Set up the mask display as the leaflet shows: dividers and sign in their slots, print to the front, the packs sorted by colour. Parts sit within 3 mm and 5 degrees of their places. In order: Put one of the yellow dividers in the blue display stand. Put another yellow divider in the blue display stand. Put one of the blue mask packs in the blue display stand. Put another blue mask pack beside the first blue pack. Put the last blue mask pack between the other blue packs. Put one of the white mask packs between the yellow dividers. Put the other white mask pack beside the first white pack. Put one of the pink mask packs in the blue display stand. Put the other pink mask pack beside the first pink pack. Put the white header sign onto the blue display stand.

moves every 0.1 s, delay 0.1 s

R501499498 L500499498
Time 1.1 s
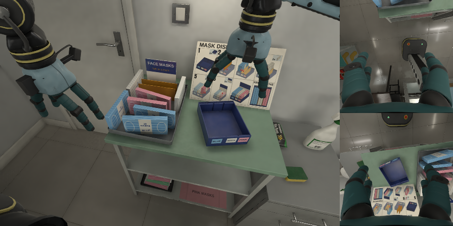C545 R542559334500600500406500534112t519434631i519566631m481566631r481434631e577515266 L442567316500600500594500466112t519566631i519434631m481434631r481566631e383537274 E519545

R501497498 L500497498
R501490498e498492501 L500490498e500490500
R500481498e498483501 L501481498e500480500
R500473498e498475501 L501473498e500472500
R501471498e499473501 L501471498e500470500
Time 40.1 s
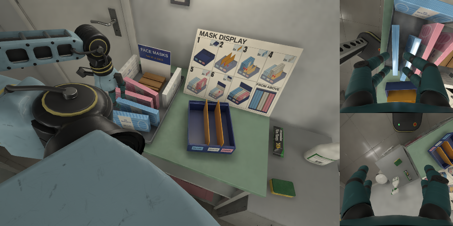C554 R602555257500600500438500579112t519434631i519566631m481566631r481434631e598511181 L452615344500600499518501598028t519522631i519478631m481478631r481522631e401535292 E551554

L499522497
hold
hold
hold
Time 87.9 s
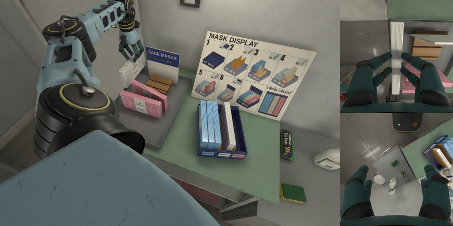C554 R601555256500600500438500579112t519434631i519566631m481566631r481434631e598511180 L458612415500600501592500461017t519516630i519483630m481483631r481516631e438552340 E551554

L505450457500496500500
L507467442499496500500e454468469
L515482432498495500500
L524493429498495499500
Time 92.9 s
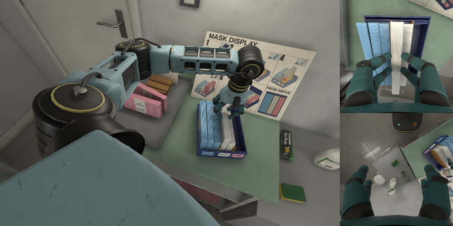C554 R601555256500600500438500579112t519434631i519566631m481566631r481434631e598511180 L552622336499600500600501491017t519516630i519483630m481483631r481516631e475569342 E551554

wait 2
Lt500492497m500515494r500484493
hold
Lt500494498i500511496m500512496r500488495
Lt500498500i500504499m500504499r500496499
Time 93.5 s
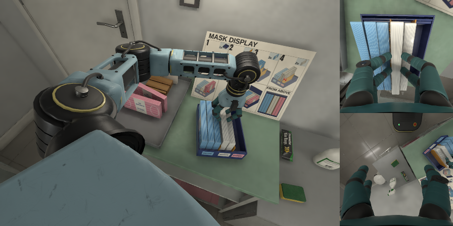C554 R601555256500600500438500579112t519434631i519566631m481566631r481434631e598511180 L551625336499600500600501491017t519516630i519483630m481483631r481516631e475570342 E551554

Lt500501500i500499500m500499500r500501500
Lt500503500i500497500m500497500r500503500
Li500497500m500497500r500503500
Lt500502500
Li500498500m500498500r500503500
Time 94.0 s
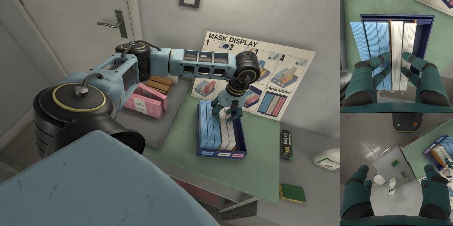C554 R601555256500600500438500579112t519434631i519566631m481566631r481434631e598511180 L551625336500600500600500491023t519519630i519481631m481480631r481519631e475570342 E551554

Lt500502500
Li500498500
Lm500499500
Lt500501501
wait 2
L497480501500499500500
L492463503500497500500
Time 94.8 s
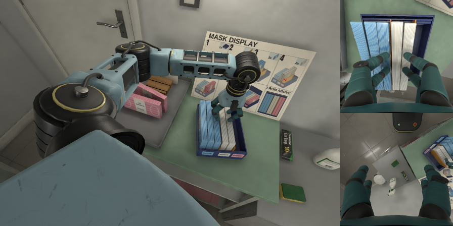C554 R601555256500600500438500579112t519434631i519566631m481566631r481434631e598511180 L551624336499600500600501492028t519522631i519478631m481478631r481522631e475569342 E551554

L477455511500491500500
L461460519500485500500
L447472527500479500500
L439483531500476501500
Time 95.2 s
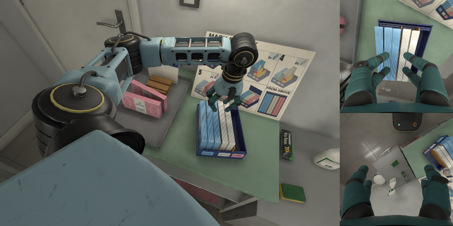C554 R601555256500600500438500579112t519434631i519566631m481566631r481434631e597511180 L544613340500600500600500502028t519522631i519478631m481478631r481522631e469565344 E551554

L435492533500475501500
L434498534499475501500
L433502534500475501500
L433504533500475501500
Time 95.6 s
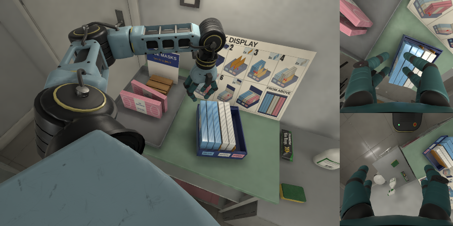C554 R601555256500600500438500579112t519434631i519566631m481566631r481434631e598511180 L522610353500600500595500532028t519522631i519478631m481478631r481522631e446557343 E551554

L434505533500475501500
L434506533500475500500
L434507533500475500500
L434508533501475500500
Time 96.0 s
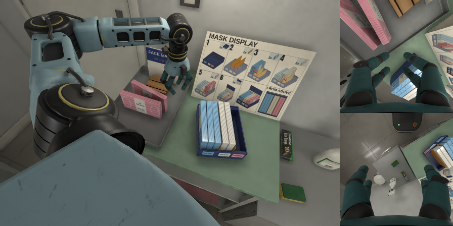C554 R601555256500600500438500579112t519434631i519566631m481566631r481434631e598511180 L504612362500600499585500553028t519522631i519478631m481478631r481522631e434550338 E551554

L435509532501475501500
L436511532501475501500e478483482
L443515528500478501500
L452518524501482500500
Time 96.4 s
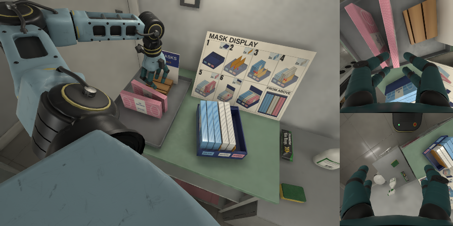C554 R601555256500600500438500579112t519434631i519566631m481566631r481434631e598511180 L482616374500600500565500576028t519522631i519478631m481478631r481522631e422541330 E551554

L468515515501488500500
hold
L493503501
hold
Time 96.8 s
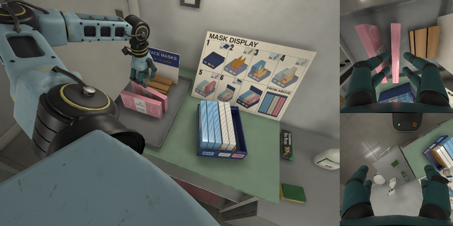C554 R601555256500600500438500579112t519434631i519566631m481566631r481434631e598511180 L474620378500600500556500583028t519522631i519478631m481478631r481522631e421540328 E551554

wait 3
L500499499
hold
L501499498
hold
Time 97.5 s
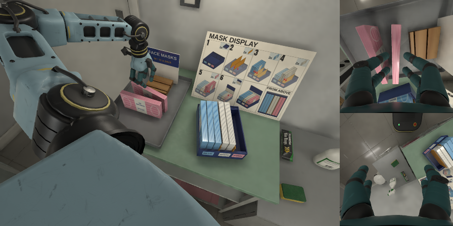C554 R601555256500600500438500579112t519434631i519566631m481566631r481434631e598511180 L474621379500600500556500583028t519522631i519478631m481478631r481522631e421540328 E551554

hold
hold
L500509498
L500519498
L500528498
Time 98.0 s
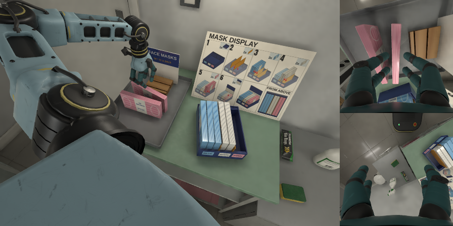C554 R601555256500600500438500579112t519434631i519566631m481566631r481434631e598511180 L474621378500600500556500583028t519522631i519478631m481478631r481522631e421540329 E551554

L499530499
L500522498500501500500
L499512498
hold
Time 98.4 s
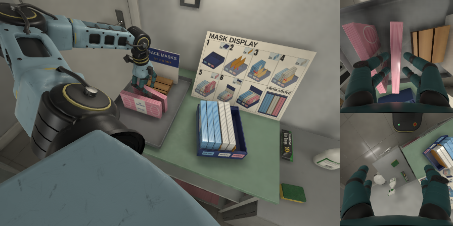C554 R601555256500600500438500579112t519434631i519566631m481566631r481434631e598511180 L474630378500600500556500583028t519522631i519478631m481478631r481522631e423543330 E551554

Lt500494500i500505500m500505500r500495500
hold
Lt500494500
Lt500494500i500505500m500505500r500495500
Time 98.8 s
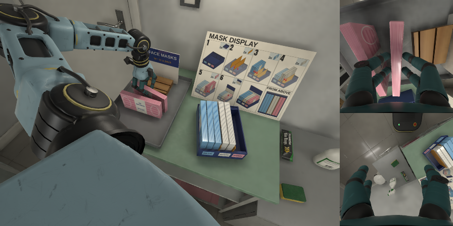C554 R601555256500600500438500579112t519434631i519566631m481566631r481434631e598511180 L474631378500600500557500582022t519518631i519481631m481481631r481519631e423543331 E551554

Lt500498499i500501499m500502499r500498499
Lt500494497i500508497m500508497r500493497
Lt500491496i500514495m500514495r500487495
Lt500489495i500518493m500517493r500484493
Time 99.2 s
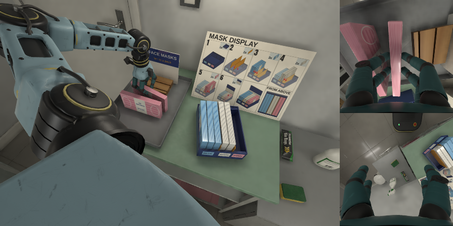C554 R601555256500600500438500579112t519434631i519566631m481566631r481434631e598511180 L474631378500600500557500582018t519516631i519482631m481482631r481517631e423543331 E551554

Lt500490496r500485494
Li500516494
hold
L500499499
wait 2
L500480499
L502461498
L510445494500503500500
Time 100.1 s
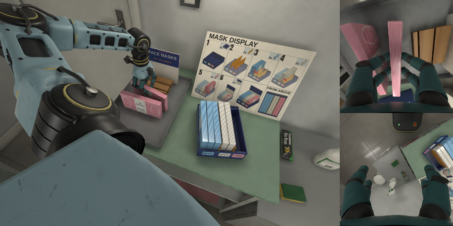C554 R601555256500600500438500579112t519434631i519566631m481566631r481434631e598511180 L474629378500600500557500582017t519515630i519482631m481483631r481516630e423543330 E551554

L520441489500507500500
L533445484500512500500
L544452479500516500500
L553460476499518501500
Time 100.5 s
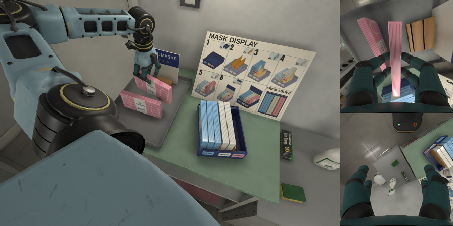C554 R601555256500600500438500579112t519434631i519566631m481566631r481434631e598511180 L483610374500600500565500576017t519515630i519482631m481483631r481516630e422540329 E551554

L558466474499519500500
L560470472500519500500
L561473471500519500500
L562475470500519500500
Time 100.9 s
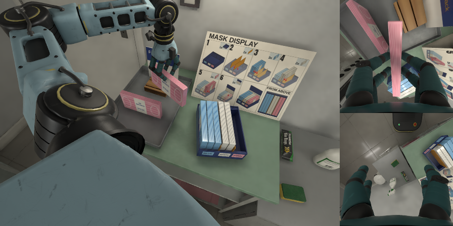C554 R601555256500600500438500579112t519434631i519566631m481566631r481434631e598511180 L499601367500600500578500563017t519515630i519482631m481483631r481516630e427545334 E551554

L563477471500519500500
L563479471500519500500e557523522
L563479471500519499500e563516519
L563480470500519499500e565510515
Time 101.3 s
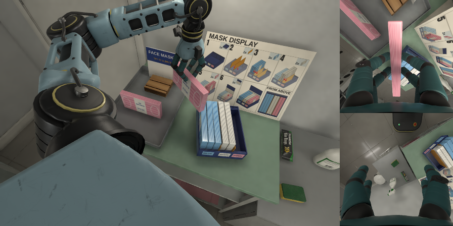C554 R601555256500600500438500579112t519434631i519566631m481566631r481434631e598511180 L518594358499600500589500545017t519515630i519482631m481483631r481516630e443553342 E551554

L564481470500520499500e565502511
L564485469500520499500e564494507
L564489469500519500500e563485503
L564496470500519500500e563486498
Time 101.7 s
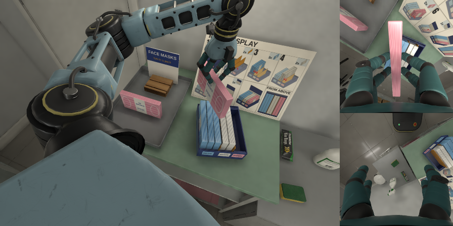C554 R601555256500600500438500579112t519434631i519566631m481566631r481434631e598511180 L539588349499600500597501525017t519515630i519482631m481483631r481516630e463555346 E551554

L563504471500519499500e559490494
L560518472500519499500
L554531474501518499500
L544545479501515498500
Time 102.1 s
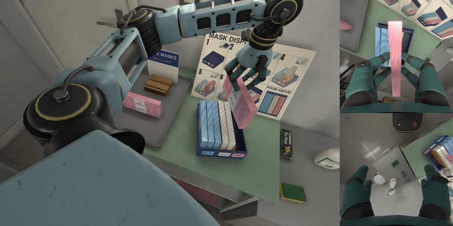C554 R601554256500600500438500579112t519434631i519566631m481566631r481434631e597511180 L560591339498600500600502502017t519515630i519482631m481483631r481516630e486551344 E551554

L533555484500512498500
L520560490
L510556494500504499500
L503540497
